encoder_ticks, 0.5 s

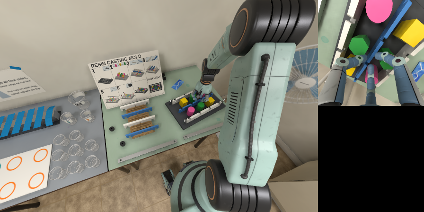R joints 26 32 108 0 34 -35, 400 -220 873, -4 -4 -100, 99 16 -5, 24, tips 0 -19 146, 20 7 147, -17 9 147. Torso joints 278. Base. Camera 38 187 1515, 51 -18 -84, -33 -94 0
2342,2408,3282,2051,2435,1645,24,0,-19,146,20,7,147,-17,9,147,278,0,0,2048

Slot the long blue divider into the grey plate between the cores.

2341,2389,3282,2051,2454,1640,28,0,-20,147,21,17,148,-16,10,146,278,0,0,2048
